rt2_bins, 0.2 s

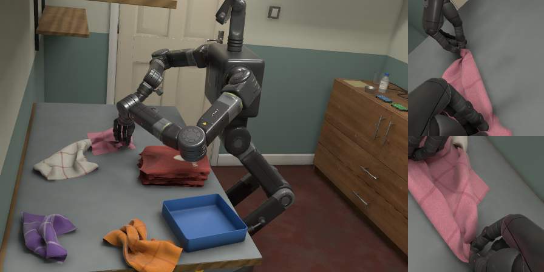R 401 -127 22, 0 0 -100, 94 33 0, 0, tips 17 56 120, 21 66 126, 4 41 123, -13 49 122, -27 50 110. L 431 76 22, -1 0 -100, -2 100 0, 0, tips 16 -36 123, 22 -49 125, 5 -48 126, -13 -47 122, -28 -49 109. Base. Camera 600 1678 784, -27 -88 -40, -96 23 13

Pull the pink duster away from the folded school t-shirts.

0 132 128 128 128 128 128 255 128 128 128 128 128 128 128 128 128 128 128 128 128 128 128 134 127 129 128 128 128 255 128 128 128 128 128 128 128 128 128 128 128 128 128 128 128 128 128 128
